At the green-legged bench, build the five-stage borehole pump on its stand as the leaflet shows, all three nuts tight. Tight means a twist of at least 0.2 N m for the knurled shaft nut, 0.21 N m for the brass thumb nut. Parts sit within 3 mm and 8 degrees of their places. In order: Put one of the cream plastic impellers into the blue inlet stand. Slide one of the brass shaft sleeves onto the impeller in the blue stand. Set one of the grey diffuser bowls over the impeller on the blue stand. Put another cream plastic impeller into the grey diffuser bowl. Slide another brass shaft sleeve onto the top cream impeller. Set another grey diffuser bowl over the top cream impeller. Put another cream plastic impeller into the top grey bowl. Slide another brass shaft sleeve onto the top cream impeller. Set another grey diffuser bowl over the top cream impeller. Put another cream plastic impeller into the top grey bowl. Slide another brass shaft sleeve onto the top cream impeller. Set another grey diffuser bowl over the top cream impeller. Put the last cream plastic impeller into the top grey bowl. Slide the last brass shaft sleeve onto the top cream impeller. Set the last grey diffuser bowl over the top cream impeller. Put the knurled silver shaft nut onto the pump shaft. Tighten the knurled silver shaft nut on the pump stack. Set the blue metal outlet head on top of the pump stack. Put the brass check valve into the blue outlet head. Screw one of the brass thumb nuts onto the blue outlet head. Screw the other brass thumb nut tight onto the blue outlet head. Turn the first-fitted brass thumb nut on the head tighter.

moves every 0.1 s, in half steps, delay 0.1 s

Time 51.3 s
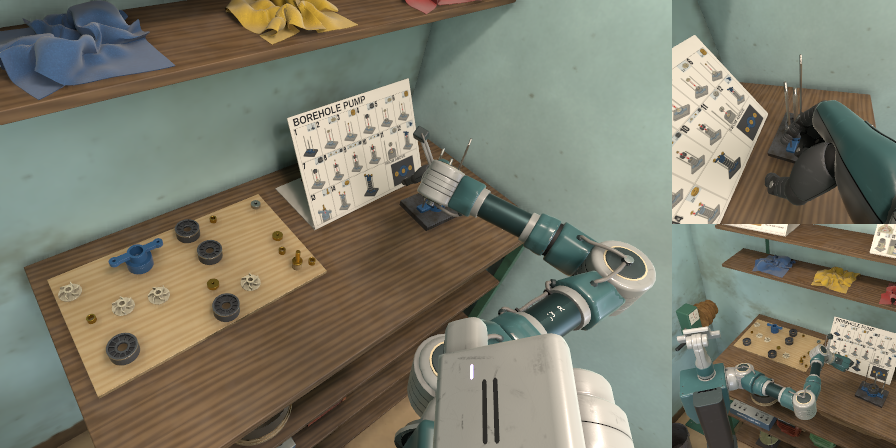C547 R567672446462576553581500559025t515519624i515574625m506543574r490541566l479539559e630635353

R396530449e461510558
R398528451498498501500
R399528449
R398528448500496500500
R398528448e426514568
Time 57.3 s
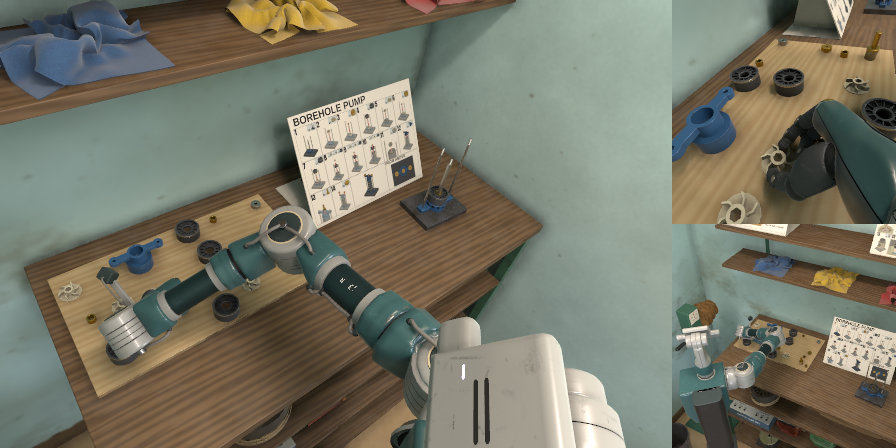C547 R431718386456577546573500569015t515525624i516567625m506544571r490540563l479539557e502651374

Rt500505499i500495499m500500497r500500497l501501498
R503494498t500504499i500496499m500500497r500500497l500500498
R504478499r499501498l499501498
R512460503
R540454518500502500500
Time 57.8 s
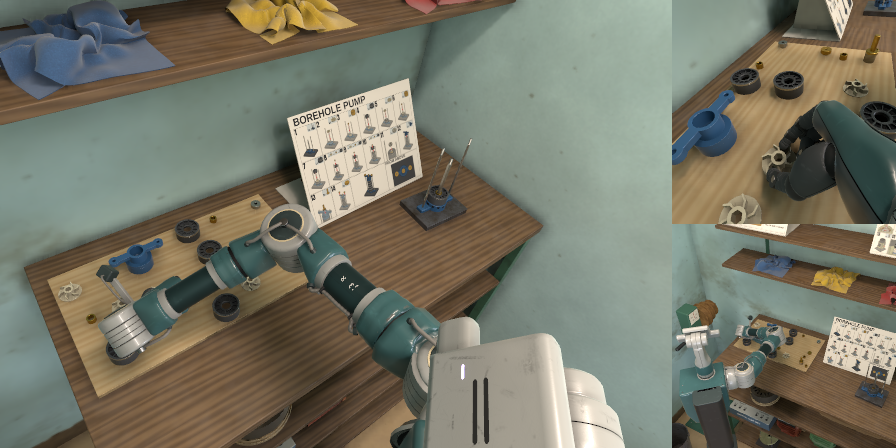C547 R431715386456577546573500569015t515525624i515567625m507544566r490541559l478541553e503651374

R570456536500504500500
R590460549500504500500t500505499i501495499l501499501
R596462551500506500500t500506499i501494499
R595464550502506499500t500507498i501493498m500501499r500501499l501500500
R595464550502506499500t500508498i501491498m500501498r500501498l500501498
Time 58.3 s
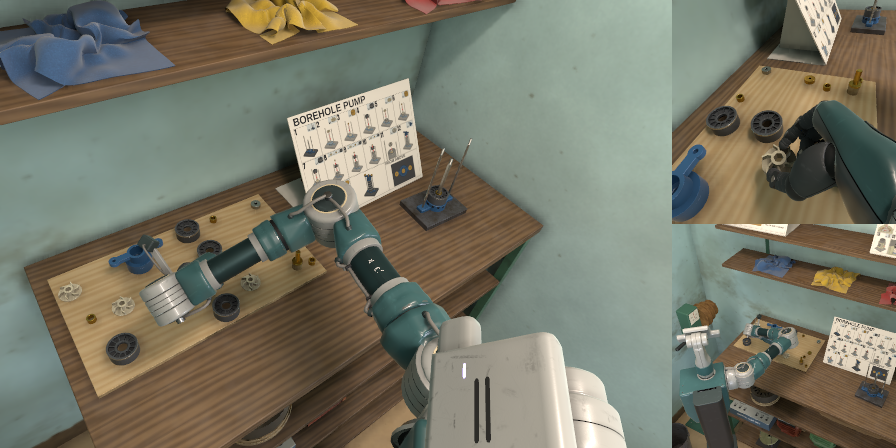C547 R450705396457577548575501566015t515525624i515567625m506544566r490541559l479540554e519645386

R595464550500506500500t500510498i501490498m500501498
R596462551500506500500t501509498i501492498m500501498r500501498
R596462551502506499500t501505499i501495499m500500499
R595462550503506500500t501504499i501496499m500500501r500500501l501500501
R595464550500506500500m500499502
